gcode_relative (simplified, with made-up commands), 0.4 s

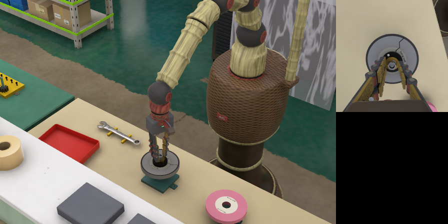R 703 70 143, 1 0 -100, -96 29 -1, 29. Camera 1714 1014 1431, -59 -52 -62, -67 74 0

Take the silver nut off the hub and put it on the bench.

G91 G1 X0.4 Y-0.1 Z-0.1 A0.1 B0.2 C-31.6 S13.6
